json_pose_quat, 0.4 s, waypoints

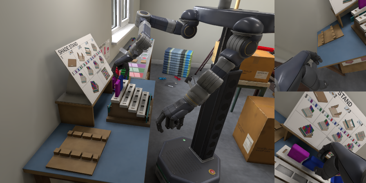R 569 -116 228, 2 -3 -100, 86 -51 3, 30, tips 15 24 124, 24 69 125, 7 70 124, -10 41 58, -22 40 52. L 503 329 182, 0 0 -100, -98 21 0, 58, tips 15 -10 124, 24 -84 126, 7 -83 126, -10 -40 66, -21 -39 60. Base. Camera 860 795 644, -35 -81 -47, -92 38 5
{"right": {"position": [0.569, -0.116, 0.228], "rotation": [0.018, 0.868, 0.496, 0.000], "gripper": 0.030, "thumb": [0.015, 0.024, 0.124], "index": [0.024, 0.069, 0.125], "middle": [0.007, 0.070, 0.124], "ring": [-0.010, 0.041, 0.058], "little": [-0.022, 0.040, 0.052]}, "left": {"position": [0.503, 0.329, 0.182], "rotation": [0.000, 0.630, -0.777, 0.000], "gripper": 0.058, "thumb": [0.015, -0.010, 0.124], "index": [0.024, -0.084, 0.126], "middle": [0.007, -0.083, 0.126], "ring": [-0.010, -0.040, 0.066], "little": [-0.021, -0.039, 0.060]}, "base": [0.000, 0.000, 0.000]}

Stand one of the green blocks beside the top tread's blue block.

{"right": {"position": [0.569, -0.117, 0.229], "gripper": 0.040, "thumb": [0.015, 0.019, 0.124], "index": [0.024, 0.074, 0.125], "middle": [0.007, 0.074, 0.125], "ring": [-0.010, 0.040, 0.063], "little": [-0.021, 0.039, 0.059]}, "left": {"thumb": [0.015, -0.011, 0.124], "middle": [0.007, -0.083, 0.125], "little": [-0.021, -0.038, 0.060]}}
